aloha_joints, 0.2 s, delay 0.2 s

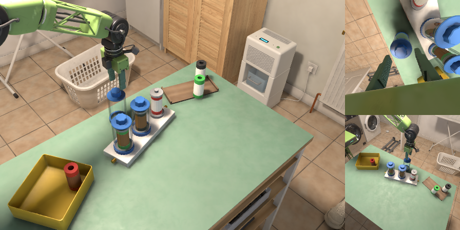R joints -10 45 77 0 58 -169, 982 161 194, 1 0 -100, -3 -100 0, 58. Torso joints 658. Base. Camera 409 -748 1054, 50 52 -69, 74 -67 3
[-0.173, 0.779, 1.343, -0.002, 1.011, -2.942, 0.56, 0.658, 0.000, 0.000, 0.000]

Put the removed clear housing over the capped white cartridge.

[-0.181, 0.773, 1.370, 0.000, 0.994, -2.942, 0.56, 0.658, 0.000, 0.000, 0.000]
